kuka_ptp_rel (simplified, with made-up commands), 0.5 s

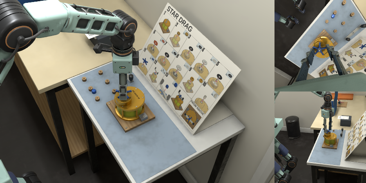R joints 12 32 16 93 -10 57 -137, 554 0 928, -1 0 -100, 58 81 0, 50. Torso joints 310. Base. Camera 116 -679 1857, 38 52 -76, 81 -58 1

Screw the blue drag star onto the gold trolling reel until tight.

PTP_REL {A1 -9.88, A2 -0.53, A3 -14.30, A4 -0.25, A5 9.46, A6 -0.71, A7 54.19}
GRIP(44.0)
